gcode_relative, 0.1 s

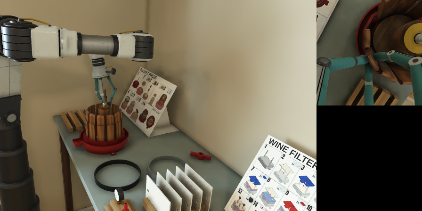R 447 -70 164, 7 -20 -98, -95 29 -13, 4, tips 0 -6 198, 12 7 199, -4 1 199. Base. Camera -320 -1073 674, 70 61 -37, 67 -74 6

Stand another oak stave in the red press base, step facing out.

G91 G1 X-0.2 Y-0.6 Z-0.8 A0.0 B0.0 C0.0 S0.0
